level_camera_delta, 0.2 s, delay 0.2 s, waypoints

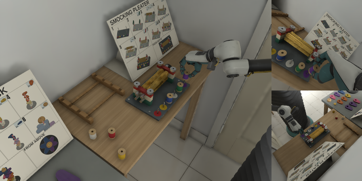R 253 702 810, -14 99 10, -79 -17 59, 19, tips 16 29 124, 24 62 126, 6 64 125, -10 43 56, -22 42 51. Base. Camera 789, 2 71 70, 100 -3 0

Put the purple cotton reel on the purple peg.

R498502499500500500486t501514496i499492498m500493497r500500500l501499501 B501500500
